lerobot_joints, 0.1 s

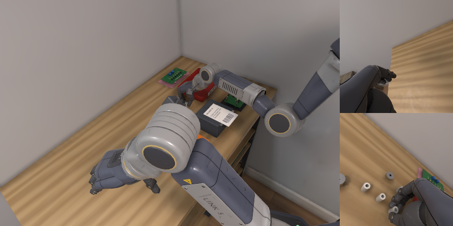R joints -10 28 47 71 -13 -54 -11, 560 -378 19, 0 0 -100, 91 -41 0, 4, tips 15 36 124, 24 55 125, 6 56 125, -10 43 56, -22 42 51. L joints -4 42 -3 99 -2 -104 6, 553 155 276, 0 0 -100, -100 0 0, 96, tips 15 12 123, 21 -106 124, 4 -106 125, -13 -107 122, -28 -104 102. Torso joints 697. Base. Camera 375 325 697, 26 -66 -71, -96 -28 -9
{"right_j1.pos": -10.4, "right_j2.pos": 27.7, "right_j3.pos": 47.3, "right_j4.pos": 71.1, "right_j5.pos": -13.3, "right_j6.pos": -54.3, "right_j7.pos": -11.3, "right_grip.pos": 5, "right_thumb_x.pos": 14.8, "right_thumb_y.pos": 36.4, "right_thumb_z.pos": 124.1, "right_index_x.pos": 23.9, "right_index_y.pos": 55.2, "right_index_z.pos": 125.1, "right_middle_x.pos": 6.1, "right_middle_y.pos": 56.4, "right_middle_z.pos": 125.3, "right_ring_x.pos": -10.2, "right_ring_y.pos": 42.6, "right_ring_z.pos": 55.9, "right_little_x.pos": -21.8, "right_little_y.pos": 41.5, "right_little_z.pos": 51.3, "left_j1.pos": -3.8, "left_j2.pos": 41.6, "left_j3.pos": -3.4, "left_j4.pos": 99.1, "left_j5.pos": -2.1, "left_j6.pos": -103.9, "left_j7.pos": 5.9, "left_grip.pos": 100, "left_thumb_x.pos": 15.0, "left_thumb_y.pos": 12.0, "left_thumb_z.pos": 123.1, "left_index_x.pos": 21.1, "left_index_y.pos": -105.7, "left_index_z.pos": 124.2, "left_middle_x.pos": 4.0, "left_middle_y.pos": -106.2, "left_middle_z.pos": 125.3, "left_ring_x.pos": -12.6, "left_ring_y.pos": -106.9, "left_ring_z.pos": 121.5, "left_little_x.pos": -28.2, "left_little_y.pos": -104.4, "left_little_z.pos": 102.2, "t1.pos": 697.3, "forward.pos": 0.0, "left.pos": 0.0, "turn_left.pos": 0.0}

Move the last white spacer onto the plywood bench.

{"right_j1.pos": -10.4, "right_j2.pos": 27.7, "right_j3.pos": 47.3, "right_j4.pos": 71.0, "right_j5.pos": -13.3, "right_j6.pos": -54.2, "right_j7.pos": -11.3, "right_grip.pos": 3, "right_thumb_x.pos": 14.8, "right_thumb_y.pos": 36.2, "right_thumb_z.pos": 124.1, "right_index_x.pos": 23.9, "right_index_y.pos": 55.2, "right_index_z.pos": 125.2, "right_middle_x.pos": 6.1, "right_middle_y.pos": 56.9, "right_middle_z.pos": 125.3, "right_ring_x.pos": -10.4, "right_ring_y.pos": 42.8, "right_ring_z.pos": 55.9, "right_little_x.pos": -21.2, "right_little_y.pos": 40.6, "right_little_z.pos": 52.2, "left_j1.pos": -3.8, "left_j2.pos": 41.7, "left_j3.pos": -3.4, "left_j4.pos": 99.1, "left_j5.pos": -2.1, "left_j6.pos": -103.9, "left_j7.pos": 5.9, "left_grip.pos": 100, "left_thumb_x.pos": 15.0, "left_thumb_y.pos": 12.0, "left_thumb_z.pos": 123.1, "left_index_x.pos": 21.1, "left_index_y.pos": -105.7, "left_index_z.pos": 124.2, "left_middle_x.pos": 4.0, "left_middle_y.pos": -106.2, "left_middle_z.pos": 125.3, "left_ring_x.pos": -12.6, "left_ring_y.pos": -106.9, "left_ring_z.pos": 121.5, "left_little_x.pos": -28.2, "left_little_y.pos": -104.4, "left_little_z.pos": 102.2, "t1.pos": 697.3, "forward.pos": -0.2, "left.pos": 0.0, "turn_left.pos": 0.0}
